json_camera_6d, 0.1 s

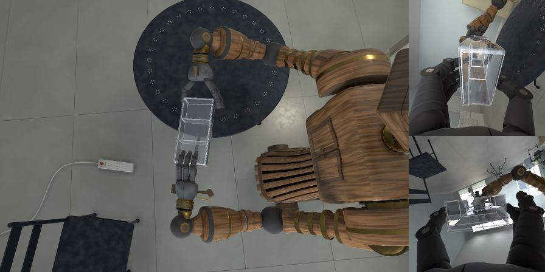R -16 -121 971, -2 99 15, 95 6 -30, 104, tips 0 -64 145, 23 78 145, 0 58 147, -23 78 145. L -45 76 916, 13 -96 24, 19 27 94, 50, tips 0 37 145, 23 -30 147, 0 -30 146, -23 -30 146. Camera 1919, 0 -25 -97
{"right": {"position": [-0.016, -0.121, 0.971], "rotation": [0.301, -0.138, 0.943, 0.953, 0.062, -0.295], "gripper": 0.104, "thumb": [0.000, -0.064, 0.145], "index": [0.023, 0.078, 0.145], "middle": [0.000, 0.058, 0.147], "ring": [-0.023, 0.078, 0.145]}, "left": {"position": [-0.045, 0.076, 0.916], "rotation": [0.973, 0.074, -0.220, 0.194, 0.265, 0.944], "gripper": 0.050, "thumb": [0.000, 0.037, 0.145], "index": [0.023, -0.030, 0.147], "middle": [0.000, -0.030, 0.146], "ring": [-0.023, -0.030, 0.146]}}

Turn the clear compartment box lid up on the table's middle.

{"right": {"position": [-0.006, -0.126, 1.012], "rotation": [0.237, -0.194, 0.952, 0.971, 0.085, -0.224], "gripper": 0.089, "thumb": [0.000, -0.055, 0.147], "index": [0.023, 0.079, 0.145], "middle": [0.000, 0.044, 0.148], "ring": [-0.023, 0.079, 0.145]}, "left": {"position": [-0.034, 0.070, 0.957], "rotation": [0.983, 0.100, -0.156, 0.125, 0.261, 0.957], "gripper": 0.035, "thumb": [0.000, 0.015, 0.139], "index": [0.023, -0.018, 0.143], "middle": [0.000, -0.018, 0.144], "ring": [-0.023, -0.018, 0.143]}}
